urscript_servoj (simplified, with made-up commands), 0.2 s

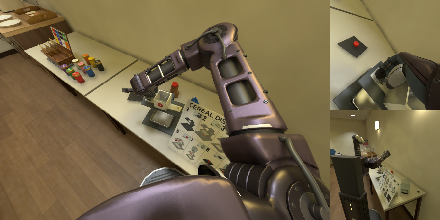R joints 103 16 -124 103 60 -74 121, 526 -42 178, 0 0 -100, 91 -42 0, 15, tips 9 25 103, 21 55 105, 4 49 103, -9 36 47, -18 35 43. Torso joints 686. Base. Camera 119 -21 635, 55 -14 -83, -25 -97 0
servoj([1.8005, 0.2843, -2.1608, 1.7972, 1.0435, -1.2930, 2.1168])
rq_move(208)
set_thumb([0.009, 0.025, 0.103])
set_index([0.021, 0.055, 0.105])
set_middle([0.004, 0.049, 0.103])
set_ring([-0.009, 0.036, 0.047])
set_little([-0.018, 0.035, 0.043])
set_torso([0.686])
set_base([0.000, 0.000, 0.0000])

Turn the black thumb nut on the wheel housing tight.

servoj([1.7983, 0.2757, -2.1562, 1.7847, 1.0492, -1.2908, 2.1117])
rq_move(254)
set_thumb([0.017, 0.039, 0.099])
set_index([0.019, 0.047, 0.102])
set_middle([0.004, 0.047, 0.103])
